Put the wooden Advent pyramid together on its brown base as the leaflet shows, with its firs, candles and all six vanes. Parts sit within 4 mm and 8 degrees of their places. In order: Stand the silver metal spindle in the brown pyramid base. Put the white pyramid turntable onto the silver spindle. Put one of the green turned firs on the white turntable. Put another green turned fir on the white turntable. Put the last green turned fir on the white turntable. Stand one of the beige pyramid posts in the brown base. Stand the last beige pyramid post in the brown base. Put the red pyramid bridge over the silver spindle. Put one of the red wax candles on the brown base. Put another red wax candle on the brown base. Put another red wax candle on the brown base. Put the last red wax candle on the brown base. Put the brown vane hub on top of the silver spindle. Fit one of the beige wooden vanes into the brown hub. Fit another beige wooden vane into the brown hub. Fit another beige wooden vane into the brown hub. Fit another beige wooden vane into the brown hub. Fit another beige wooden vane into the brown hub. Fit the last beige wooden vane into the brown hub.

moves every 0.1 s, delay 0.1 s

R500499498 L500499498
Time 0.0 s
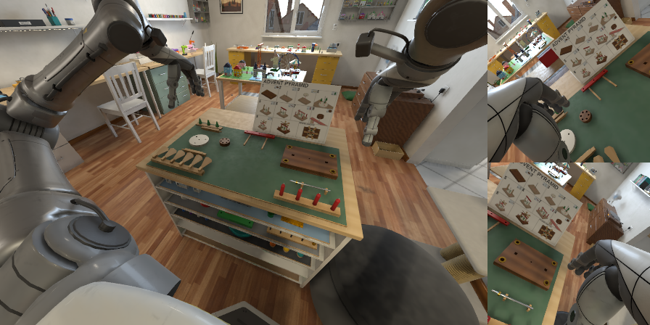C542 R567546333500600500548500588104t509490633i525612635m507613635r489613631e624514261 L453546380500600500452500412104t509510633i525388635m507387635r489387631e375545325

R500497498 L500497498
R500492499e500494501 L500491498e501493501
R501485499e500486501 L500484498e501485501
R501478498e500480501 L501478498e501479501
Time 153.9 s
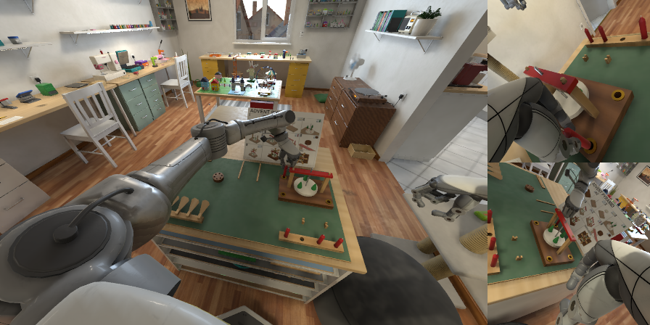C542 R627601312500600500450500586006t517535623i518567624m507547580r489544571e646534205 L550636394500600500425500566002t516463634i517438636m507451568r489454560e470569355

Lt500486495
Lt499486495
L498498498t499486495
Lt499486496
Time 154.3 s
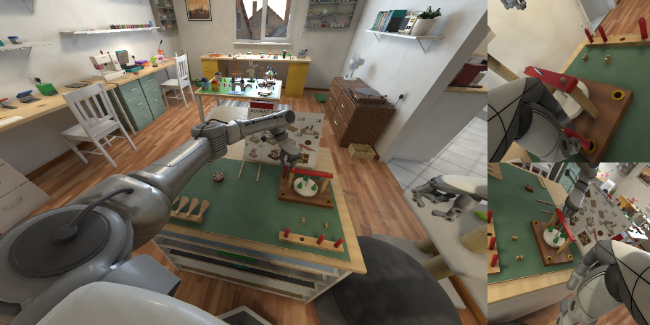C541 R627601312500600500450500586006t517535623i518567624m507547580r489544571e646534205 L550636394500600501425500566002t516463634i517439636m507451568r489454560e470569355

Lt499486496
Lt499486496
Lt499486495
Lt499486495
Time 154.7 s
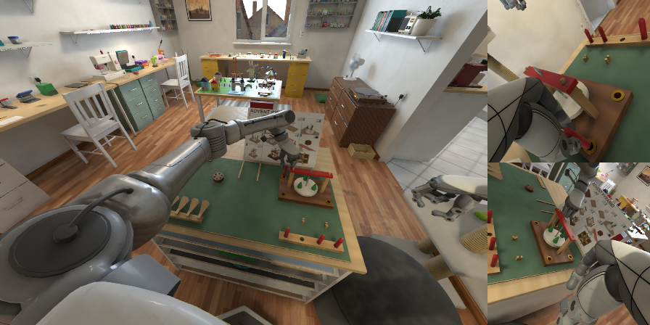C541 R627601312500600500450500586006t517535623i518567624m507547580r489544571e646534205 L549636393500600501425500566002t516463634i517439636m507451568r489454560e469569355

L498502499t499486495
L498505499499500499500t499486496
L498504499t499486496
L499502499t499486496
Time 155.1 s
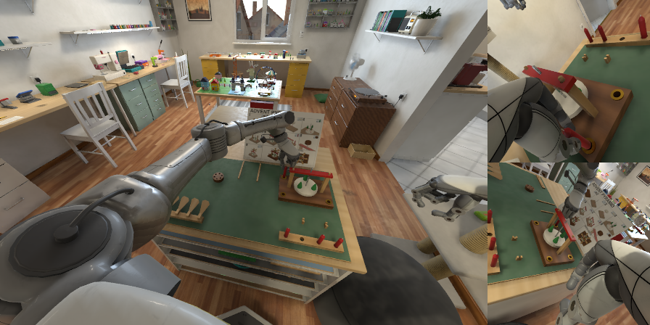C541 R627601312500600500450500586006t517535623i518567624m507547580r489544571e646534205 L549638393501600500425501566002t516463634i517439635m507451568r489454560e470570355

L499502498t499486495
L498502498t499486495
L498502499t499486495
L498502499t499486496
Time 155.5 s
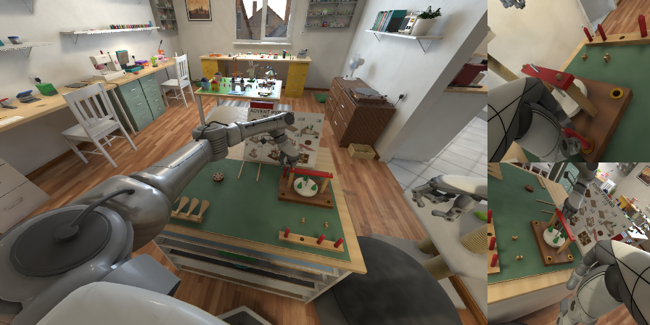C541 R627601312500600500450500586006t517535623i518567624m507547580r489544571e646534205 L549639393501600500425501566002t516463634i517439636m507451568r489454560e470571354

Lt499486496
Lt499486496
Lt499486495
Lt499486495
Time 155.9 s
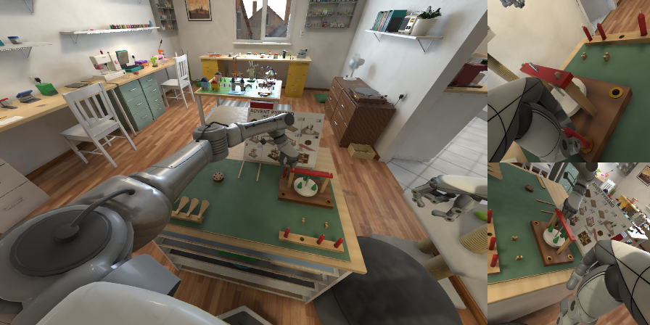C542 R627601312500600500450500586006t517535623i518567624m507547580r489544571e646534205 L549639393501600500425501566002t516463634i517439636m507451568r489454560e471571354

Lt499486495
L498503499t499486496
L498506499501499499500t499486496
L499508498t499486496
